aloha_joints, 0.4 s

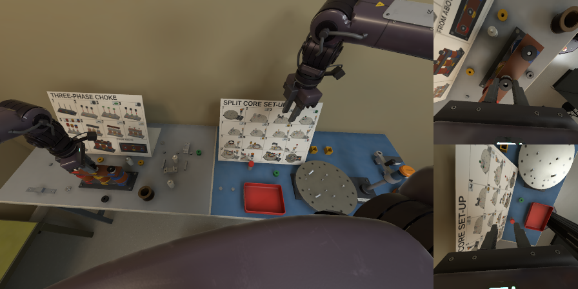R joints 136 61 -132 104 -84 20 36, 455 -355 313, 0 0 -100, -100 0 0, 33. L joints 101 53 -125 78 -65 11 -142, 525 395 134, 0 1 -100, -98 -20 0, 27. Torso joints 867. Base. Camera 125 -17 707, 55 -14 -82, -24 -97 0
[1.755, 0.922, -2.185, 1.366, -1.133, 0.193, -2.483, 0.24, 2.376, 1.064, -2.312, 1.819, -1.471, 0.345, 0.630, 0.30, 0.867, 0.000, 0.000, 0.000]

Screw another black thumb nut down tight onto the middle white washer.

[1.790, 0.905, -2.252, 1.375, -1.092, 0.224, -2.904, 0.15, 2.376, 1.063, -2.312, 1.818, -1.471, 0.345, 0.630, 0.30, 0.867, 0.000, 0.000, 0.000]
